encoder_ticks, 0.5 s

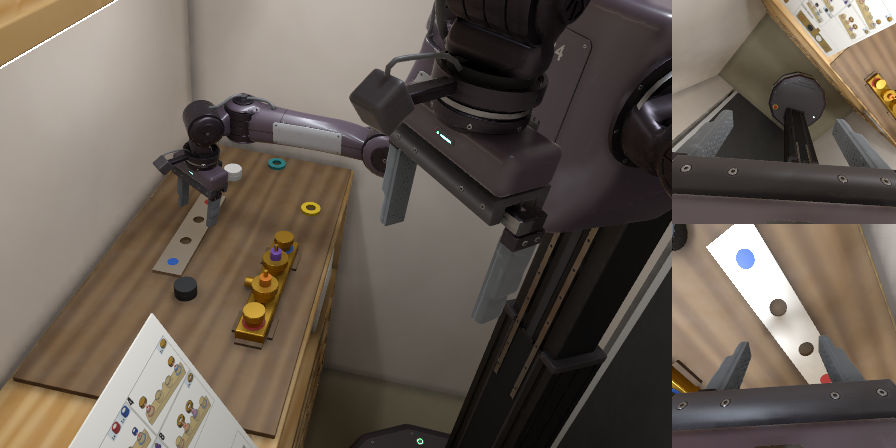R joints 9 10 33 78 -38 -84 -30, 461 -455 83, 8 -5 -100, 56 -83 9, 74. L joints 166 48 -132 126 -83 48 164, 354 229 532, 0 0 -100, 19 -98 0, 110. Torso joints 936. Base. Camera 564 512 809, -31 -73 -61, -94 31 11
2147,2160,2424,2938,1620,1093,1701,74,3937,2589,546,3481,1107,2596,3914,110,936,0,0,2048

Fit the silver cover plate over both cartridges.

2233,2271,2353,2710,1498,1165,1525,74,3940,2591,546,3483,1105,2597,3914,110,936,0,0,2048
